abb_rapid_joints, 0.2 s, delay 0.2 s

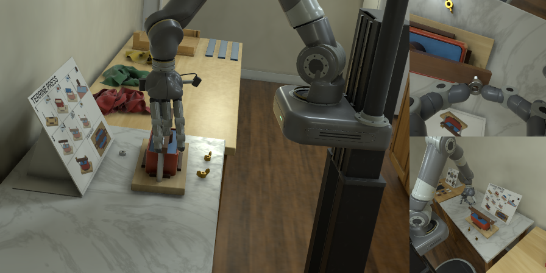R joints 26 29 48 119 -43 57 -78, 487 109 1020, -8 -1 -100, -19 98 0, 14, tips 0 -22 158, 30 100 174, 0 15 161, -30 101 173. Torso joints 840. Base. Camera 499 1676 1654, -7 -92 -38, -99 4 11
MoveAbsJ [26.1,29.2,47.5,118.5,-43.0,57.1,-77.6], vmax, fine, tool0;
g_MoveTo 14.0;
Set_thumb [0.0,-22.5,158.1];
Set_index [30.3,100.1,173.5];
Set_middle [0.0,14.8,160.7];
Set_ring [-30.3,100.6,173.5];
Set_torso [839.8];
Set_base [0.0,0.0,0.0];

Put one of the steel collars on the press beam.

MoveAbsJ [25.2,30.4,46.6,118.8,-43.7,55.7,-76.3], vmax, fine, tool0;
g_MoveTo 0.0;
Set_thumb [0.0,-18.5,156.1];
Set_middle [0.0,9.1,157.6];
Set_ring [-30.3,100.2,173.7];
